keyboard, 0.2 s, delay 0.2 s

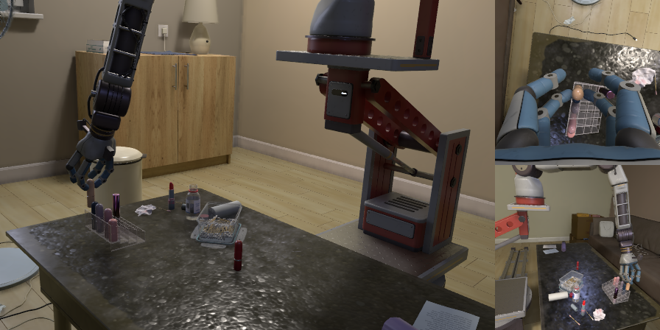R -401 381 1201, -35 90 26, 60 0 80, 33, tips 18 -25 147, 18 25 146, -18 15 145, -18 -15 145. Base. Camera 938, 1 26 97, 100 -5 0

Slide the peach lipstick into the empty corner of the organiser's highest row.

> f4 w1
